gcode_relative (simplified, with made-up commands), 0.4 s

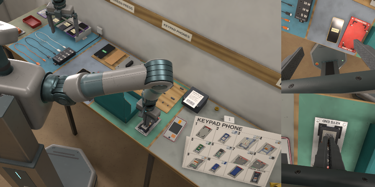R 207 -595 33, 0 0 -100, 48 88 0, 5. L 518 -67 348, 0 0 -100, 0 -100 0, 128. Base. Camera -593 -632 1279, 63 7 -77, 16 -99 5

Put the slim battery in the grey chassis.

T1 G91 G1 X1.8 Y-0.5 Z3.4 A0.0 B0.0 C0.0 S7.3
